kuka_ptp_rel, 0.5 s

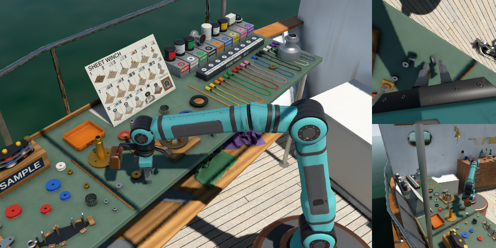R joints -49 10 93 0 77 -7, 513 528 56, 0 0 -100, -84 55 0, 24. Base. Camera -420 991 1168, 63 -43 -64, -57 -82 0

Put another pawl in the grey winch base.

PTP_REL {A1 0.07, A2 0.56, A3 1.51, A4 -0.02, A5 -1.98, A6 1.45}
GRIP(24.2)
